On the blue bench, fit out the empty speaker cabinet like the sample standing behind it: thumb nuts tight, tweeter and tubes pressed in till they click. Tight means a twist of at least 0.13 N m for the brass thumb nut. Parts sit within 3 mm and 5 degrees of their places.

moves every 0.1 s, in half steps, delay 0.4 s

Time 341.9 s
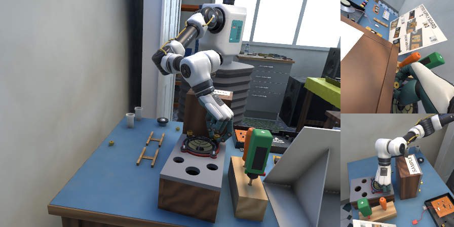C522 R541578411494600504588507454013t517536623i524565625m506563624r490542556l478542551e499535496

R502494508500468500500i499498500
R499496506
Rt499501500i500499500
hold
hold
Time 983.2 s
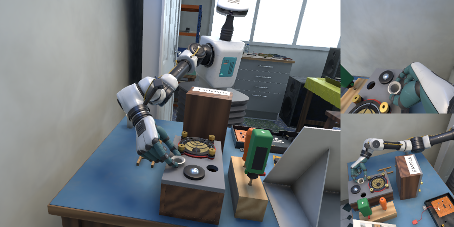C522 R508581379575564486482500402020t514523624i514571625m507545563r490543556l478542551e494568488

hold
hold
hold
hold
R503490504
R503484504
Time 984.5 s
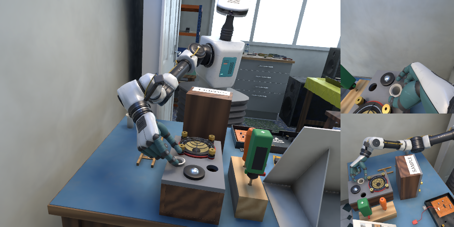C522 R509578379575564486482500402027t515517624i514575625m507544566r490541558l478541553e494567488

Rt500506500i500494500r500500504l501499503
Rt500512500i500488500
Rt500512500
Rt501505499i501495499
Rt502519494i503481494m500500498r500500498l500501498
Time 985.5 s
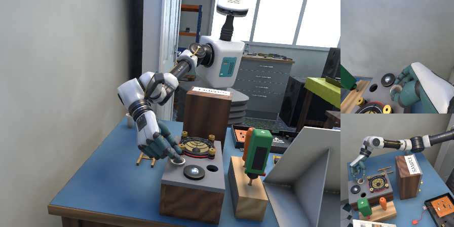C522 R509577379575564486482500402000t516535622i517558623m507543573r490540565l479539559e494566487

Ri498507502r500500501
Ri498509503m500500501l500500501
hold
hold
hold
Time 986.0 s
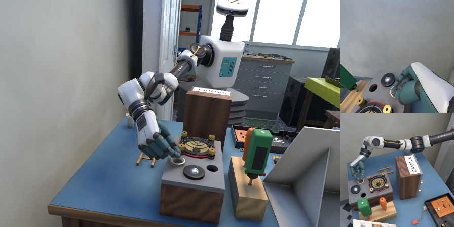C522 R509577379575564486482500402000t516537622i517557623m506544574r490540565l479539559e494566487

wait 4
R503504504
R503514504
R503520504
R501520504
R501526504
R503534504
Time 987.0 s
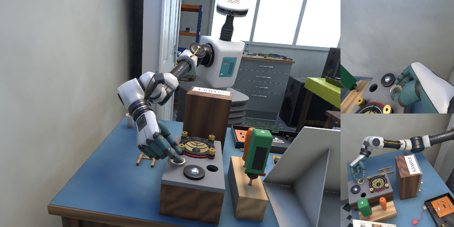C522 R509578379575564486482500402008t515530624i515563626m506544574r490540566l479539560e494567487

R503542504t496501501
R505548503
R505552503t494501501i498502500
R506556501t492500500
R506556501t491499500
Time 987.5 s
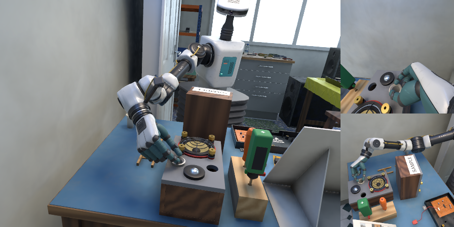C522 R509580379576563485482498402008t519530624i516563626m506544574r490540566l479539560e494567488

Rt489499499i496501500
Rt488499499
Rt487499499
Rt486499499i495502500
R507544503t485497499i494504500
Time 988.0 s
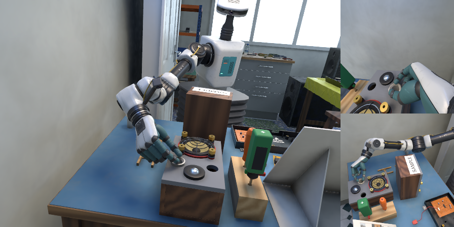C522 R508580380577562483482496402007t521532625i518563625m506544574r490540566l479539560e494567488

R507520503t484497499i494505501
R504498501t484496499i494505501
R502476502t484496499
R503454504i495506501
R503434506t489497499i498500500
R503436507t502499500i500498499
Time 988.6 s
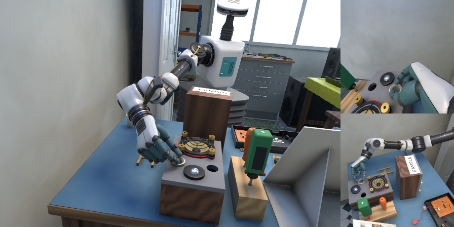C522 R509580379577562484482497402008t518531624i515563624m506544574r490540566l479539560e495567488

R503462507t510501501
Rt511502501i500498499
Rt508502501
hold
R501496504
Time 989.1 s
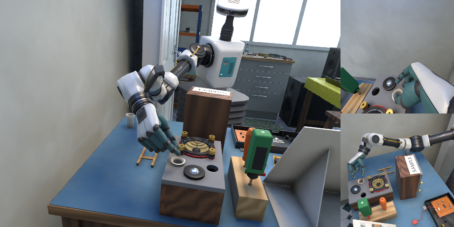C522 R509571379575564486482500402014t503527623i515567626m506544575r490540566l479539560e495564486

hold
B499503498
B496511492
B491523482
B486536472
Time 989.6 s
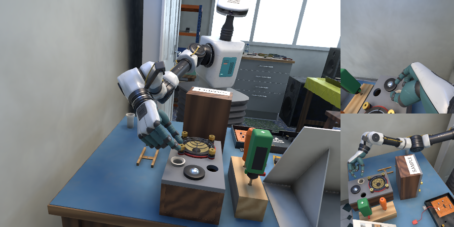C522 R509570379575564486482500402011t515529624i515565625m506544575r490540566l479539560e495564486

B482547465
B480554460
B479558457
B479560455
B479559455
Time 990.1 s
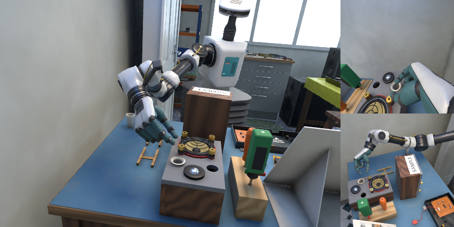C522 R505570391575564482476500403011t515529624i515565625m506544575r490540566l479539560e496564496

B481552460
B484545466
B487535473
B491523482
B496511491
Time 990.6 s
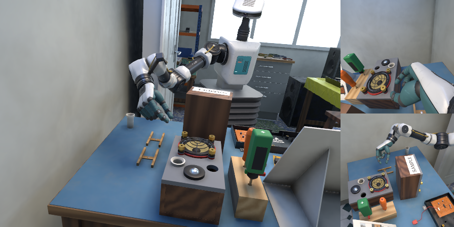C522 R502569424571564471462500408011t515529624i515565625m506544575r490540566l479539560e509564528

hold
hold
hold
hold
hold
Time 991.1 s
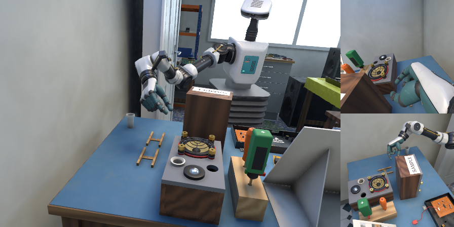C522 R501569439569564465455500411011t515529624i515565625m506544575r490540566l479539560e518563544

hold
hold
hold
hold
hold
